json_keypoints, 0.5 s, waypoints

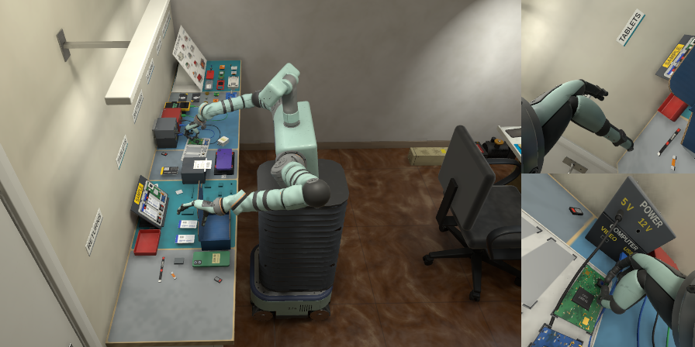R 537 -439 9, -1 5 -100, 98 -19 -2, 2, tips 14 28 91, 17 48 92, 6 38 53. L 424 394 276, 56 6 -83, -82 17 -55, 81, tips 13 10 103, 18 -89 104, 3 -89 105. Base. Camera 186 1482 1450, -1 -75 -66, -100 1 0
{"right": {"points": [537.7, -444.9, 128.6, 526.1, -436.6, 8.9, 547.5, -440.8, 8.6], "thumb": [14.2, 28.3, 90.6], "index": [16.6, 47.6, 91.7], "middle": [5.6, 37.8, 53.1]}, "left": {"points": [356.2, 387.8, 375.2, 382.4, 403.2, 248.7, 464.8, 385.7, 303.6], "thumb": [12.7, 10.3, 103.3], "index": [17.8, -89.0, 104.3], "middle": [3.4, -89.5, 105.3]}, "base": [0.0, 0.0, 0.000]}

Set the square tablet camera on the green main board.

{"right": {"points": [537.9, -444.8, 128.0, 524.5, -436.3, 8.4, 549.3, -441.1, 7.9], "thumb": [14.3, 25.4, 90.5], "index": [16.4, 50.1, 91.7]}, "left": {"points": [356.9, 388.2, 374.4, 383.2, 403.2, 247.8, 465.6, 385.8, 302.9]}, "base": [0.0, -0.3, 0.001]}
